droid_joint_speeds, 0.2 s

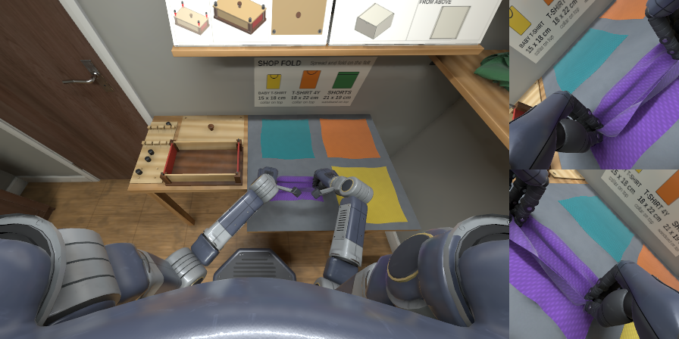R joints 42 -6 -19 96 21 -60 -41, 422 -260 16, 0 0 -100, 98 20 0, 0, tips 15 40 124, 22 52 126, 4 47 125, -13 47 122, -28 49 109. L joints -52 11 9 79 -23 -59 37, 429 -68 16, 0 -1 -100, -98 22 0, 0, tips 14 -41 125, 22 -52 126, 5 -51 126, -13 -47 122, -28 -50 109. Torso joints 660. Base. Head 0 60. Camera 99 -1 724, 50 0 -87, 0 -100 0

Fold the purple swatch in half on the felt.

[0.01, -0.04, 0.02, 0.04, 0.00, -0.01, -0.03, 1.00, -0.017, -0.124, 0.050, 0.005, 0.093, 0.031, -0.005, 0.057, 0.015, 0.000, 0.026, 0.000, 0.000, 0.026, 0.000, -0.02, -0.05, -0.01, 0.05, -0.01, -0.01, 0.03, 1.00, -0.015, 0.140, 0.055, 0.011, -0.085, 0.030, -0.005, -0.046, 0.020, 0.000, -0.026, 0.000, 0.000, -0.016, 0.000, 0.000, 0.000, 0.000, 0.00, 0.00, 0.00]
